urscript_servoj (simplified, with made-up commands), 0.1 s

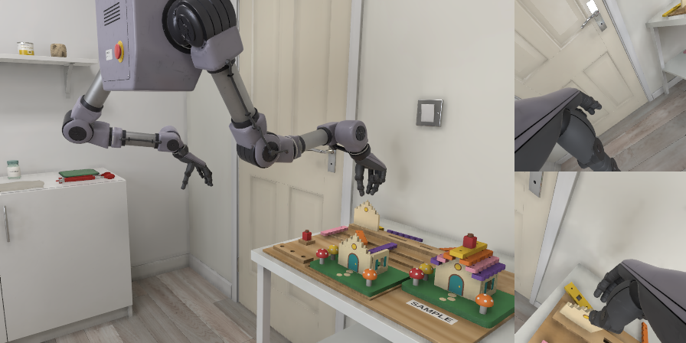R joints 27 -10 73 -11 -63 4, 639 -191 942, 0 0 -100, 100 -1 0, 22, tips 15 28 125, 22 65 126, 5 65 125, -11 40 66, -27 38 59. L joints -32 33 119 15 -48 21, 329 391 893, 0 1 -100, -100 0 0, 96, tips 15 12 123, 26 -105 124, 5 -106 125, -16 -106 122, -40 -102 103. Torso joints 575. Base. Camera -385 -982 1237, 58 79 -18, 81 -59 1
right: servoj([0.4756, -0.1662, 1.2673, -0.1910, -1.1000, 0.0681])
right: rq_move(196)
right: set_thumb([0.015, 0.028, 0.125])
right: set_index([0.022, 0.065, 0.126])
right: set_middle([0.005, 0.065, 0.125])
right: set_ring([-0.011, 0.040, 0.066])
right: set_little([-0.027, 0.038, 0.059])
left: servoj([-0.5647, 0.5733, 2.0800, 0.2555, -0.8365, 0.3648])
left: rq_move(0)
left: set_thumb([0.015, 0.012, 0.123])
left: set_index([0.026, -0.105, 0.124])
left: set_middle([0.005, -0.106, 0.125])
left: set_ring([-0.016, -0.106, 0.122])
left: set_little([-0.040, -0.102, 0.103])
set_torso([0.575])
set_base([0.000, 0.000, 0.0000])

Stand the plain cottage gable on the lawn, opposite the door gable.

right: servoj([0.4758, -0.1676, 1.2660, -0.1910, -1.0991, 0.0691])
right: rq_move(197)
right: set_thumb([0.015, 0.028, 0.124])
right: set_index([0.022, 0.064, 0.126])
right: set_ring([-0.012, 0.040, 0.066])
left: servoj([-0.5670, 0.5797, 2.0796, 0.2553, -0.8340, 0.3700])
set_base([0.000, -0.002, -0.0002])
